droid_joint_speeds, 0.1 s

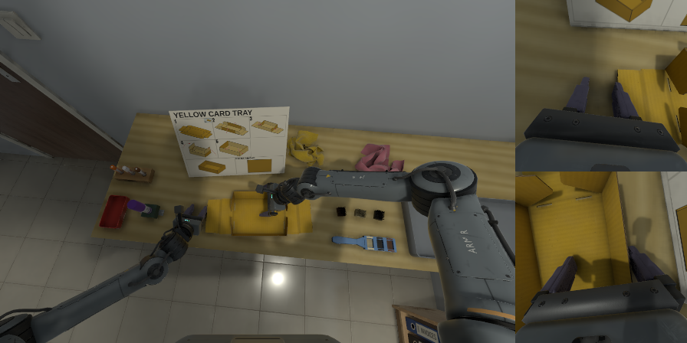R joints 68 26 -120 90 -25 -7 -124, 403 -22 801, 3 46 -89, 100 1 4, 94. L joints -5 52 -59 108 25 -35 -134, 373 242 799, 70 -11 -71, -16 -99 -1, 43. Torso joints 521. Base. Head 0 69. Camera 216 1 1628, 36 0 -93, 0 -100 0

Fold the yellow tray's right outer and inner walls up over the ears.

[0.00, -0.01, 0.00, 0.00, 0.00, 0.00, 0.01, 0.00, -0.02, 0.09, 0.02, 0.25, 0.04, -0.17, -0.05, 0.53, 0.000, 0.000, 0.000, 0.00, 0.00, 0.00]
